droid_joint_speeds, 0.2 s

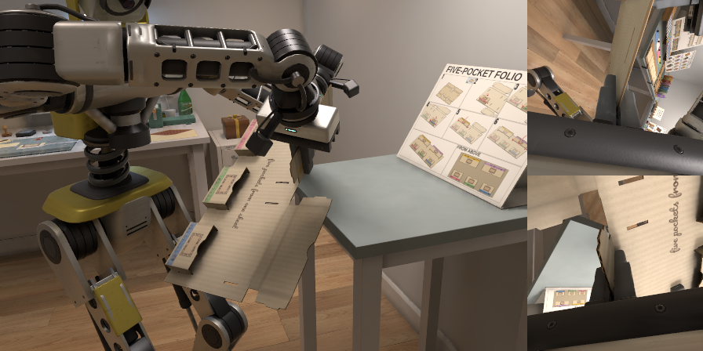R joints 102 21 -104 76 134 -68 129, 471 15 978, -22 51 -83, -97 -17 15, 2. L joints 32 48 -18 121 -76 78 44, 378 111 1004, 5 -85 -53, -13 -53 84, 1. Torso joints 371. Camera 817 -555 1191, -57 75 -33, 81 59 -6

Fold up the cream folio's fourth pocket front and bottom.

[-0.08, -0.03, -0.08, 0.19, -0.23, 0.40, 0.18, 1.00, 0.08, 0.07, -0.12, -0.02, 0.05, -0.07, 1.07, 1.00, 0.000]
